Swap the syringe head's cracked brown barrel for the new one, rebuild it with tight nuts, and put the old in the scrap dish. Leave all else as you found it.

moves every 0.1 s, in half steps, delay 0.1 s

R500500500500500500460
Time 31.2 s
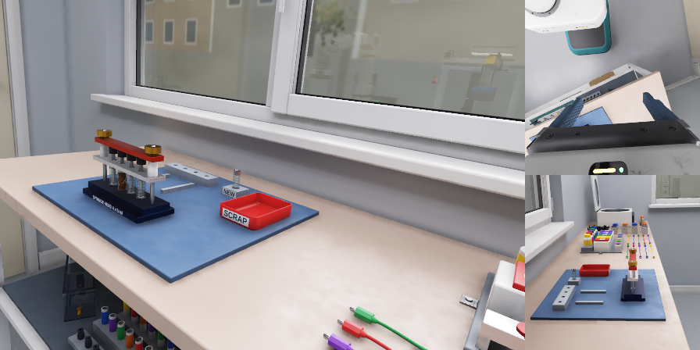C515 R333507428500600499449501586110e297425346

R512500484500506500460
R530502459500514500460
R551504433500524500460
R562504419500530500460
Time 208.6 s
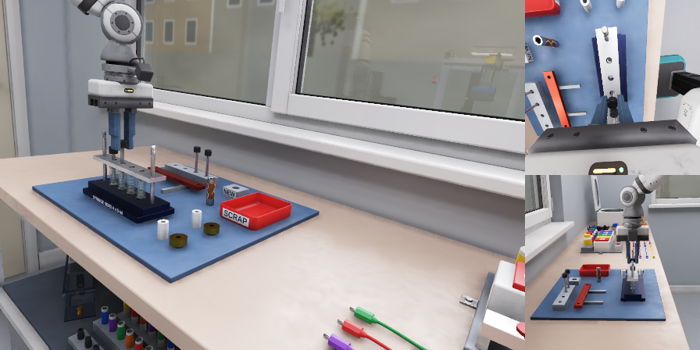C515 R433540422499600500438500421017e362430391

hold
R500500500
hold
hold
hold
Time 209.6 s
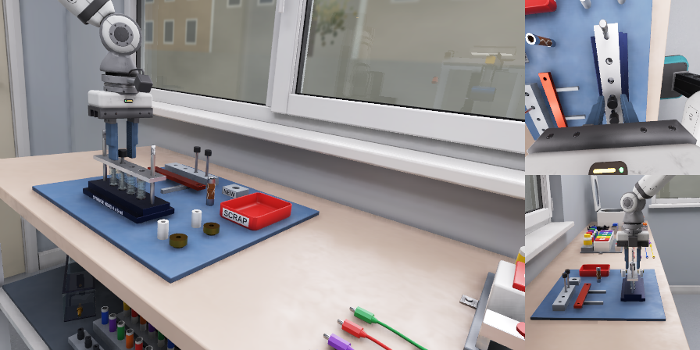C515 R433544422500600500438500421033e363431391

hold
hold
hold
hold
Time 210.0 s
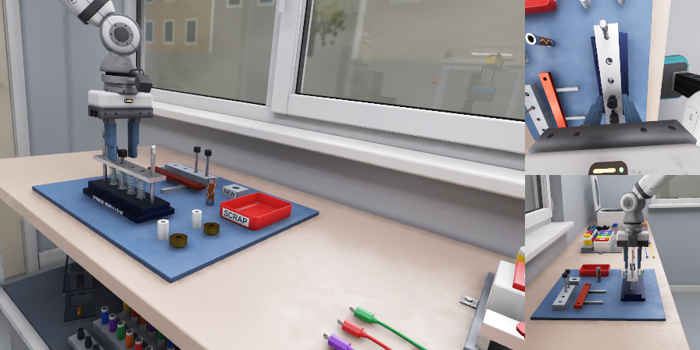C515 R433544422500600500438500421034e363431391

R498478499
R502460505
R515456529
R530474558
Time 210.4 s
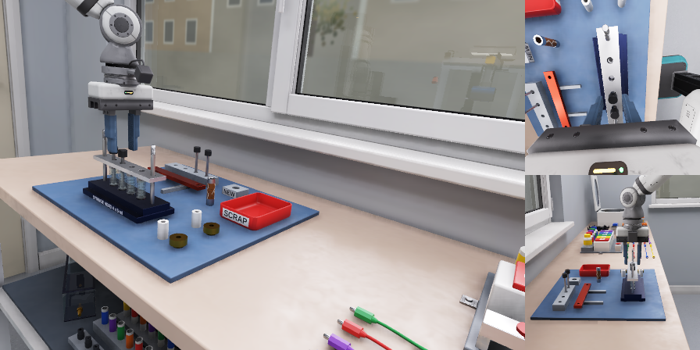C515 R433539423500600500438501421034e362430390

R546494586
R550504596
R553510600
R553512600
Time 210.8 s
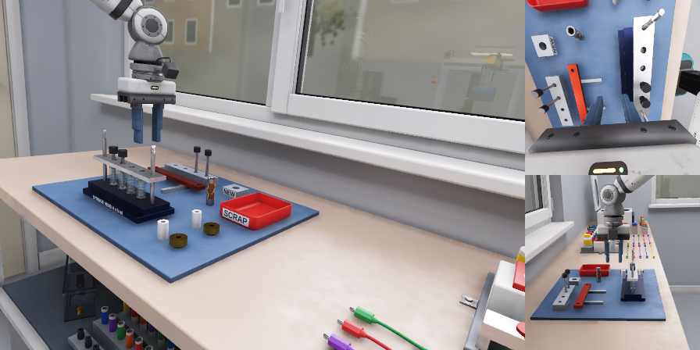C515 R442537440500600500438500421034e369434397

R553514600
R553514600
R553514600
R552512597
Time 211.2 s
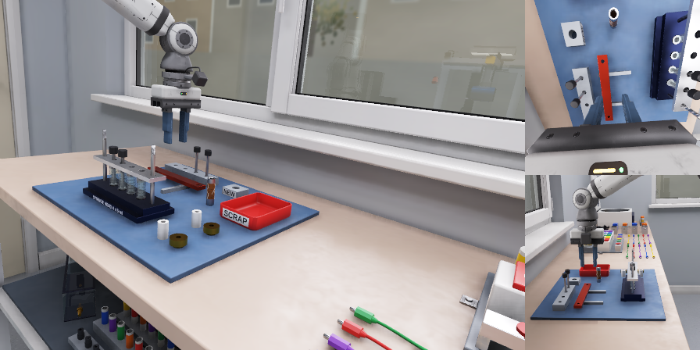C515 R453540460500600500438500421034e380443410

R543512587
R535510567
R520506538
hold
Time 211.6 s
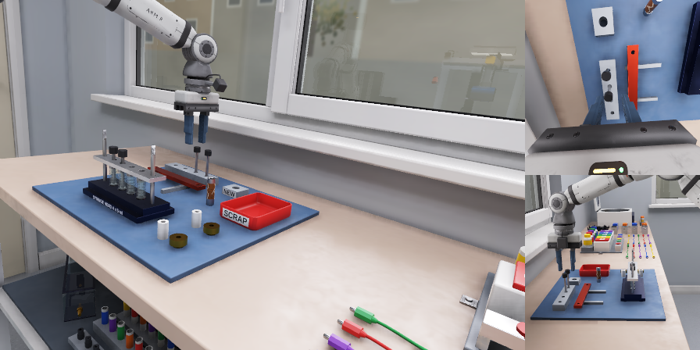C515 R461542476500600500438500421034e389455421

hold
R498498499500500500500
hold
hold
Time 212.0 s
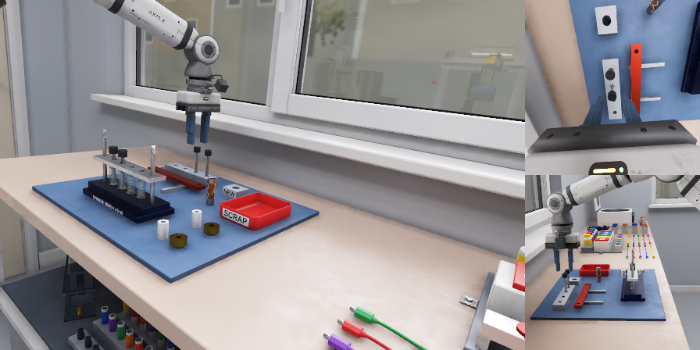C515 R461542476500600500438500421034e390456422

R501522498
R502544501
R502544501
R500522500
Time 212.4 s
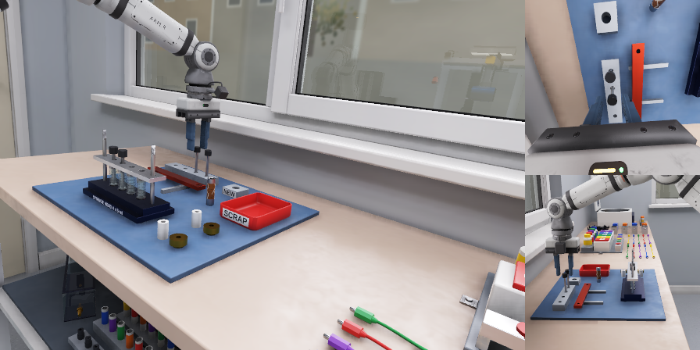C515 R461548477500600500438500421034e391458422

hold
hold
hold
R500500500500500500478
hold
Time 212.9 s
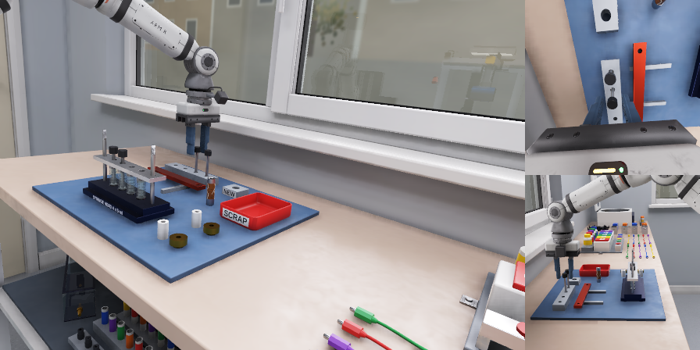C515 R461549476500600500438500421034e392458423

hold
hold
hold
hold
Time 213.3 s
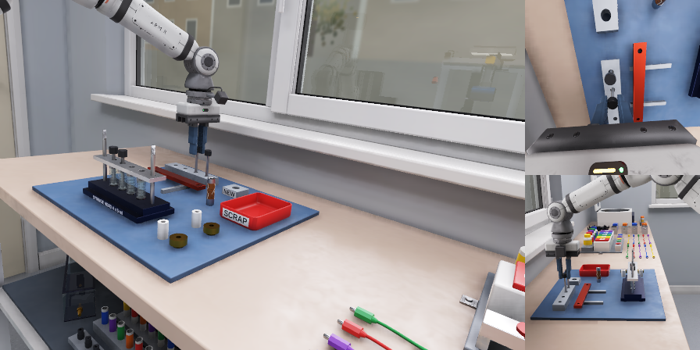C515 R461549476500600500438500421017e392458423

R500498500500500500494
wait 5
R500470500
R498440495
R487428467
R476440433
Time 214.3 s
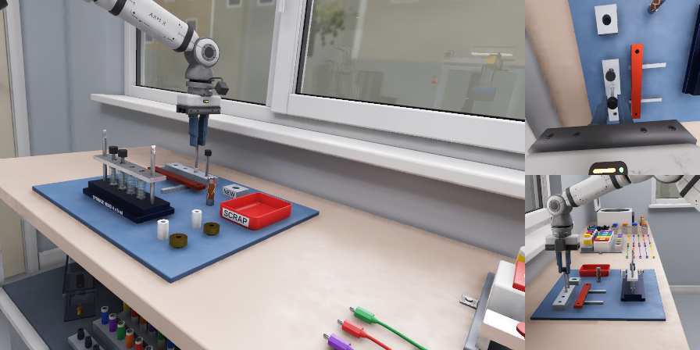C515 R461542476500600500438500421017e390457422

R466454407
R461462395
R459468390
R460468388
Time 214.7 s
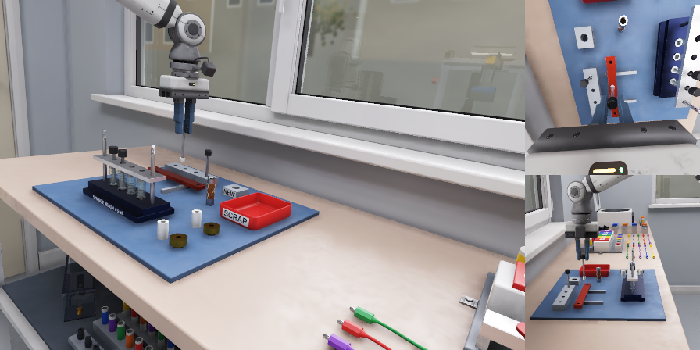C515 R454533458500600500438501421017e382445411

R461468389
R461468391
R461470391
R461470391
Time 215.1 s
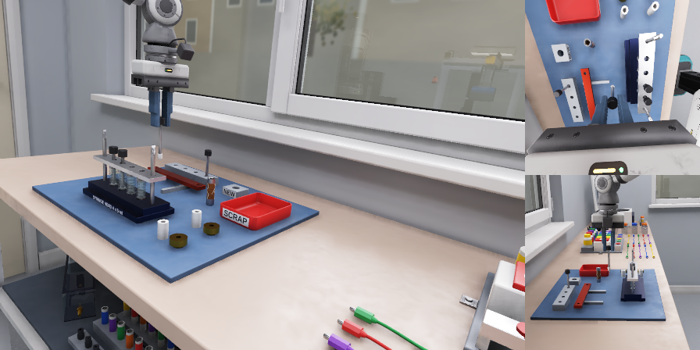C515 R446527436500600500438501421017e370434397

R465472404
R472478423
R485488457
R495496482
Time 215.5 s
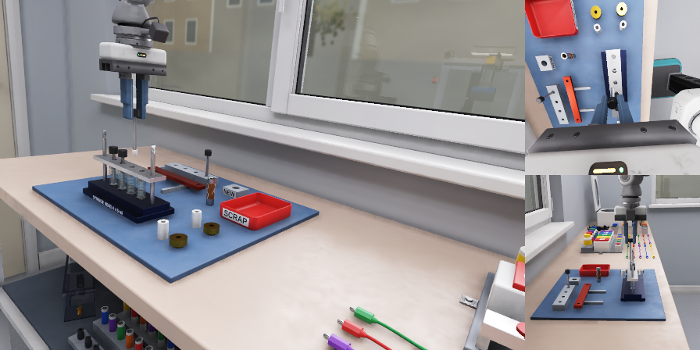C515 R440522418500600500438500421017e359429388

hold
hold
hold
R499516502
R501534503
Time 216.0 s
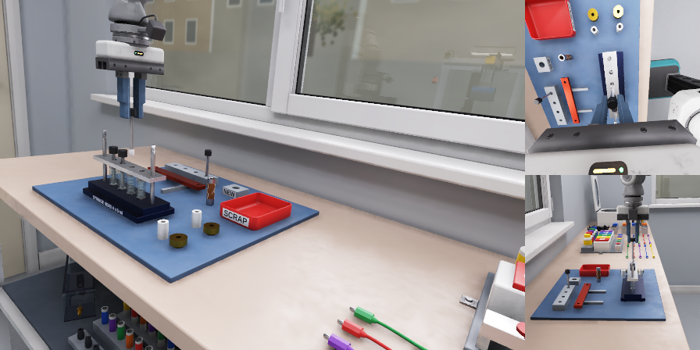C515 R440522417500600500438500421017e358428387

R501540503
R502534501
R500540500
R498554499
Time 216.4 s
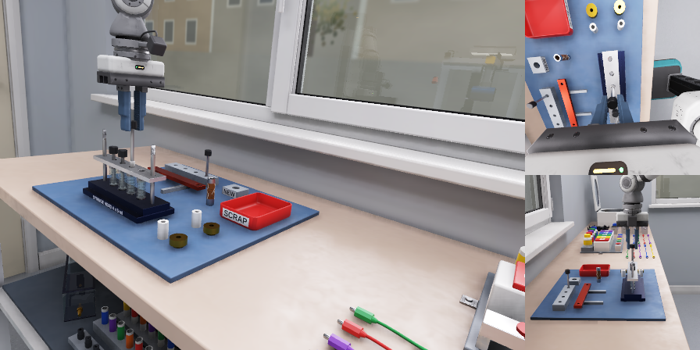C515 R440529417500600500438500421017e361429388

R500566500
R500566500
R501546498
R500524500
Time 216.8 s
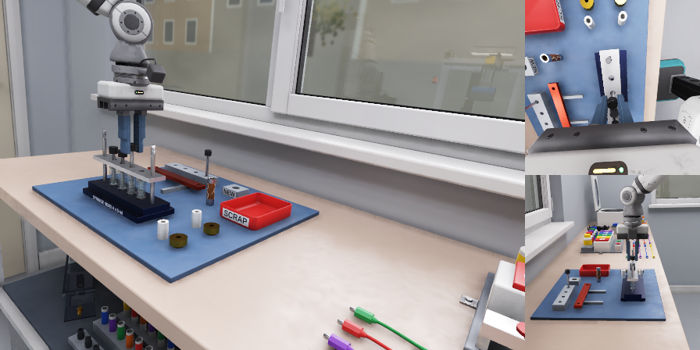C515 R440540417500600500438500421017e366431390

R500506500
hold
hold
R500498500500500500517
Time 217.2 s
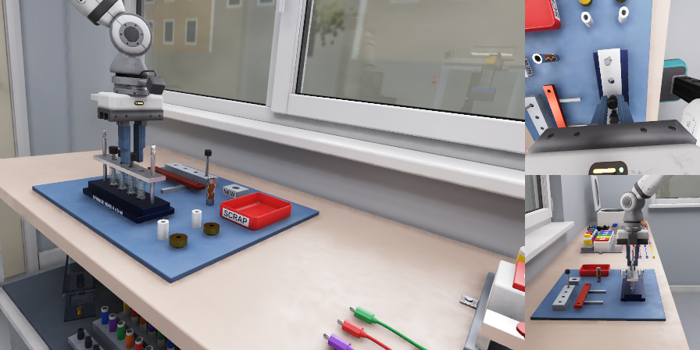C515 R440544417500600500438500421017e368432390

hold
hold
hold
hold
hold
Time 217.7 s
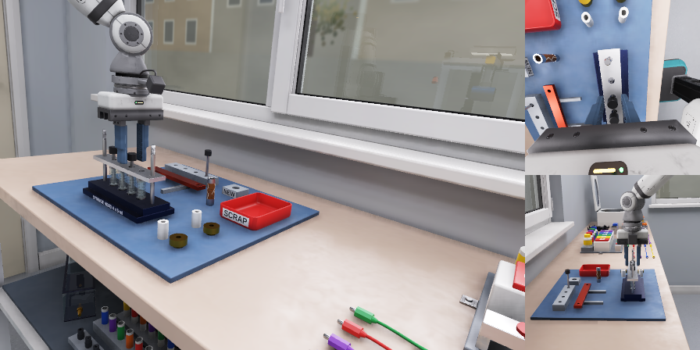C515 R440544417500600500438500421034e368432390

hold
hold
hold
hold
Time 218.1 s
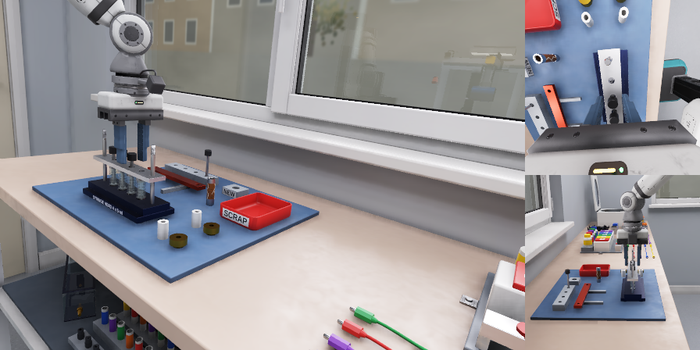C515 R440544417500600500438500421034e368432390

hold
R500480500
R503462504
R516458527
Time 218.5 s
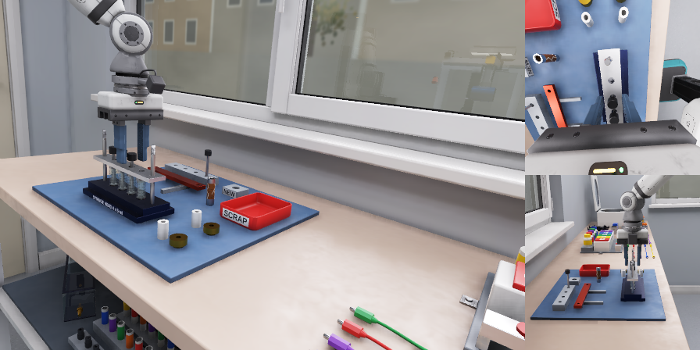C515 R440543417500600500438500421034e367432390

R533472557
R547492584
R553504594
R554510596
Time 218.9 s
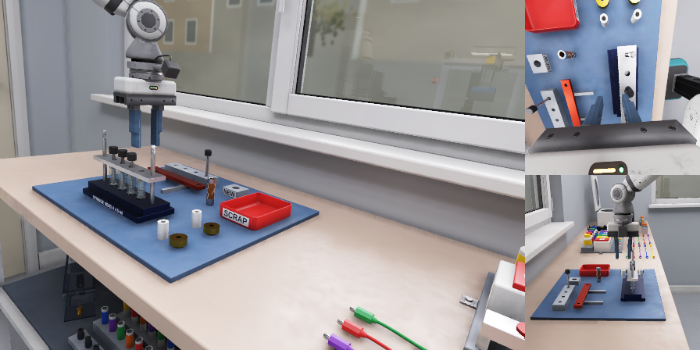C515 R445537427500600500438500421034e370434394

R556512597
R556514597
R556514597
R556514597
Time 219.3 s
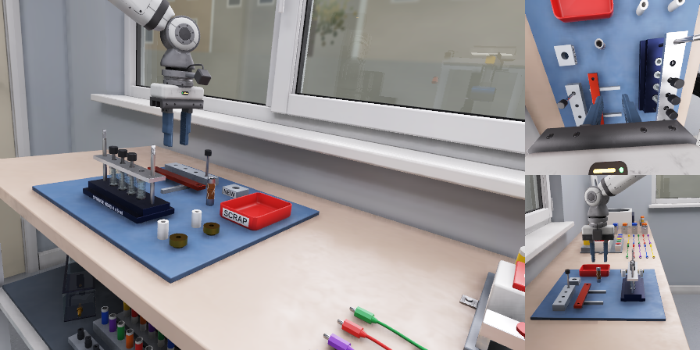C515 R456539446500600499438499421034e382442405

R553512594
R546510581
R538510564
R522506539
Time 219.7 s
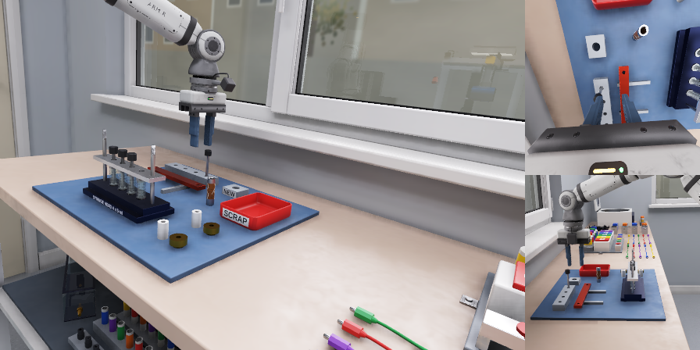C515 R467542465500600499438499421034e392455416

hold
hold
hold
hold
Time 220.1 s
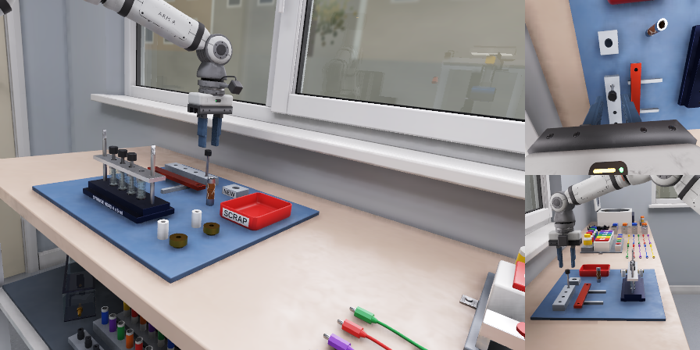C515 R470542469500600500438500421034e395459419

hold
R500522500
R500544500
R500544500
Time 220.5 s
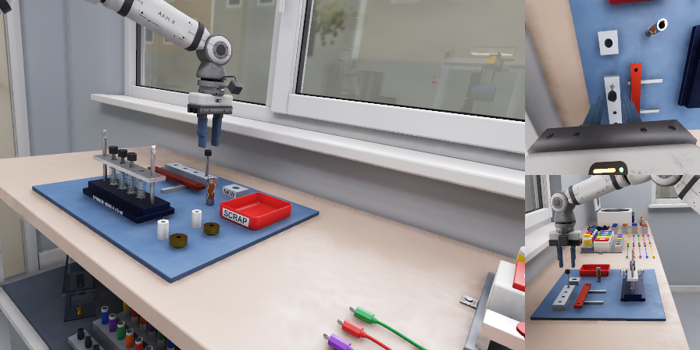C515 R470543469500600500438500421034e395459419

R502520501
R500504500
hold
R498500499500500500478
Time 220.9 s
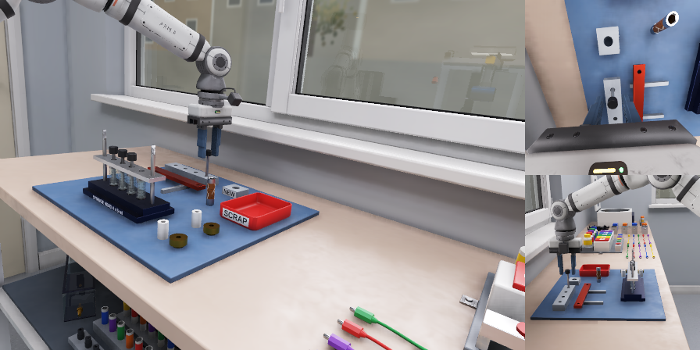C515 R470549470500600500438500421034e396461420

hold
R500498500
hold
hold
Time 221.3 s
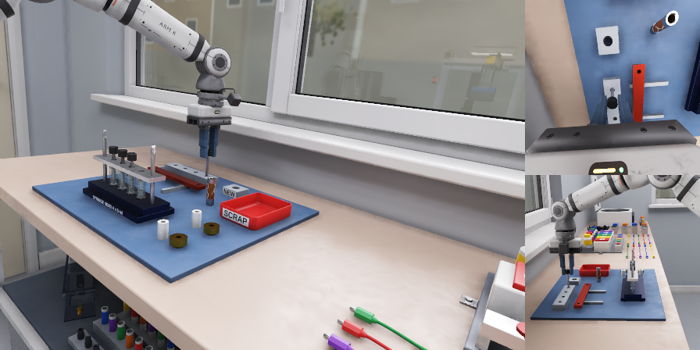C515 R470549470500600500438500421017e396461420

hold
R500500500500500500494
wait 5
R500468500
R496440494
R487426467
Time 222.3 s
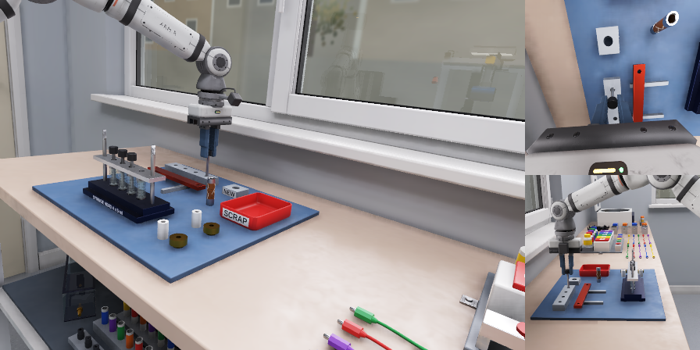C515 R470548470500600500438500421017e396461420

R475440435
R465454411
R457464398
R455468393
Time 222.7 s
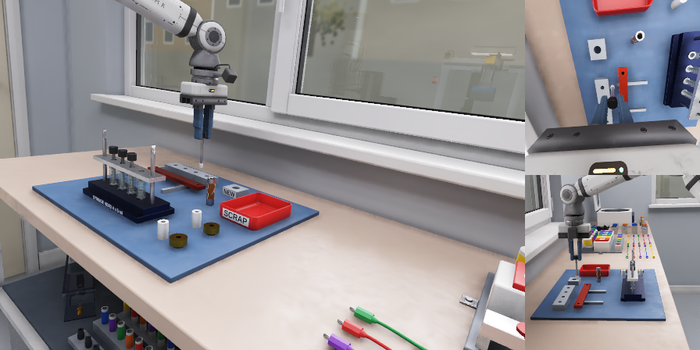C515 R466536459500600500438500421017e389450412

R456468391
R458468392
R456468391
R457468394
